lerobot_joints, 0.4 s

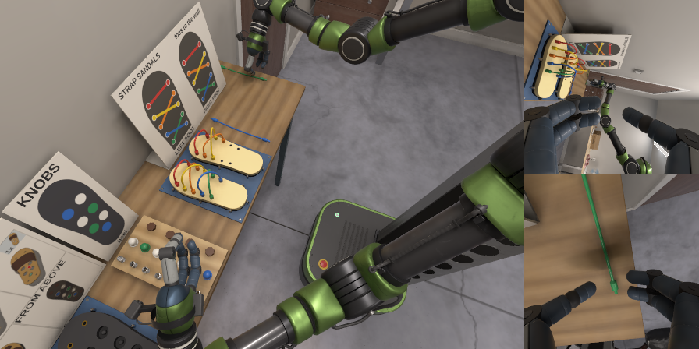R joints 15 42 53 42 -101 89, 682 -307 855, -5 4 -100, -13 -99 -4, 37, tips 0 -28 130, 12 26 131, -12 27 131. L joints 49 23 77 129 -98 116, 535 416 1086, 45 -89 -7, 12 -2 99, 26, tips 0 22 129, 12 -21 131, -12 -21 131. Torso joints 597. Base. Camera 359 503 1586, 16 -46 -87, -93 -37 3
{"right_j1.pos": 15.5, "right_j2.pos": 41.8, "right_j3.pos": 53.3, "right_j4.pos": 42.3, "right_j5.pos": -101.1, "right_j6.pos": 89.3, "right_grip.pos": 30, "right_thumb_x.pos": 0.0, "right_thumb_y.pos": -27.8, "right_thumb_z.pos": 129.8, "right_index_x.pos": 11.5, "right_index_y.pos": 26.4, "right_index_z.pos": 130.6, "right_middle_x.pos": -11.5, "right_middle_y.pos": 26.7, "right_middle_z.pos": 131.0, "left_j1.pos": 49.0, "left_j2.pos": 22.9, "left_j3.pos": 77.3, "left_j4.pos": 128.9, "left_j5.pos": -98.2, "left_j6.pos": 115.9, "left_grip.pos": 21, "left_thumb_x.pos": 0.0, "left_thumb_y.pos": 21.9, "left_thumb_z.pos": 129.2, "left_index_x.pos": 11.5, "left_index_y.pos": -21.4, "left_index_z.pos": 130.9, "left_middle_x.pos": -11.5, "left_middle_y.pos": -21.3, "left_middle_z.pos": 130.6, "t1.pos": 596.9, "forward.pos": 0.0, "left.pos": 0.0, "turn_left.pos": 0.0}

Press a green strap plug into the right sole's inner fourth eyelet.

{"right_j1.pos": 15.3, "right_j2.pos": 41.2, "right_j3.pos": 52.0, "right_j4.pos": 41.9, "right_j5.pos": -99.5, "right_j6.pos": 88.2, "right_grip.pos": 22, "right_thumb_x.pos": 0.0, "right_thumb_y.pos": -22.8, "right_thumb_z.pos": 129.8, "right_index_x.pos": 11.5, "right_index_y.pos": 21.4, "right_index_z.pos": 130.5, "right_middle_x.pos": -11.5, "right_middle_y.pos": 21.7, "right_middle_z.pos": 131.0, "left_j1.pos": 49.0, "left_j2.pos": 23.0, "left_j3.pos": 77.3, "left_j4.pos": 128.9, "left_j5.pos": -98.2, "left_j6.pos": 115.9, "left_grip.pos": 21, "left_thumb_x.pos": 0.0, "left_thumb_y.pos": 22.8, "left_thumb_z.pos": 129.2, "left_index_x.pos": 11.5, "left_index_y.pos": -21.4, "left_index_z.pos": 131.0, "left_middle_x.pos": -11.5, "left_middle_y.pos": -21.3, "left_middle_z.pos": 130.8, "t1.pos": 596.9, "forward.pos": 0.0, "left.pos": -0.1, "turn_left.pos": 0.0}
